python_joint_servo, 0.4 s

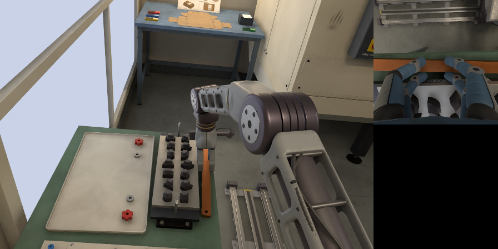R joints 77 60 59 -8 63 -162, 428 -714 844, -13 0 -99, 2 100 0, 36, tips 18 -27 146, 18 26 146, -18 26 146, -18 -27 146. Torso joints 386. Base. Camera 573 57 1518, -7 -83 -56, -100 2 10
arm.servo_j([1.338, 1.047, 1.036, -0.140, 1.096, -2.821])
arm.gripper.move(0.036)
arm.move_thumb(0.018, -0.027, 0.146)
arm.move_index(0.018, 0.026, 0.146)
arm.move_middle(-0.018, 0.026, 0.146)
arm.move_ring(-0.018, -0.027, 0.146)
torso.move(0.386)
base.move(0.000, 0.000, 0.000)

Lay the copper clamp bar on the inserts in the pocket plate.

arm.servo_j([1.361, 1.036, 1.067, -0.144, 1.074, -2.842])
arm.gripper.move(0.038)
arm.move_index(0.018, 0.027, 0.146)
base.move(0.000, 0.000, -0.001)
